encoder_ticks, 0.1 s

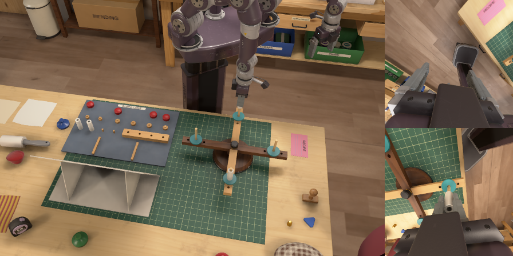R joints -30 30 27 119 -2 3 157, 305 -49 188, -1 -1 -100, -82 58 0, 21. L joints 35 7 22 126 0 25 -35, 286 346 313, 0 0 -100, 0 -100 0, 94. Torso joints 948. Base. Camera 1168 -665 1311, -57 25 -78, 42 91 -1
1711,2395,2357,3407,2026,2085,3833,21,2444,2132,2293,3483,2047,2333,1653,94,948,0,0,2048

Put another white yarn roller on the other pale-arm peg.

1711,2403,2362,3401,2023,2078,3836,0,2443,2133,2293,3482,2047,2333,1653,94,948,0,0,2048
